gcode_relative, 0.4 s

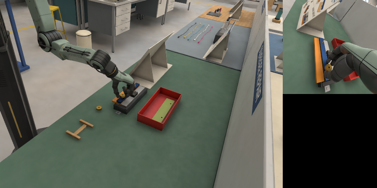R 445 -352 77, 0 0 -100, 100 6 0, 30, tips 20 32 149, 31 81 150, 8 81 150, -13 48 80. Base. Camera 118 -1179 712, 38 72 -57, 91 -41 10

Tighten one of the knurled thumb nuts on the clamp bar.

G91 G1 X0.0 Y0.2 Z-0.3 A-0.4 B0.2 C36.6 S30.3
